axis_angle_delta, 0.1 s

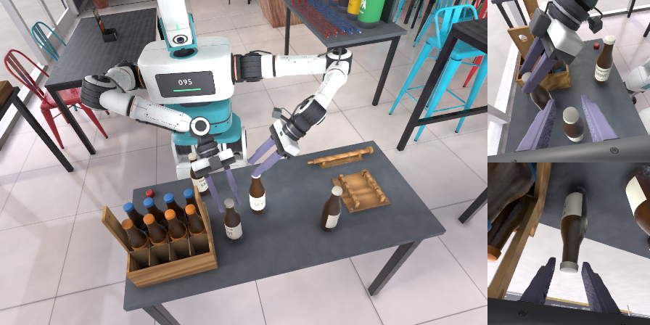R 531 147 215, 64 31 -71, -44 90 0, 48. L 412 229 254, 13 -69 -71, -98 -19 0, 48. Base. Camera 1031 239 936, -68 -5 -73, 1 100 -7

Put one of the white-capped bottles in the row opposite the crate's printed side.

right position: 0.0 0.0 -0.5; rotation: 0.46 -0.26 0.85 0.1
left position: 0.0 0.0 0.0
base: 0.0 0.0 0.0
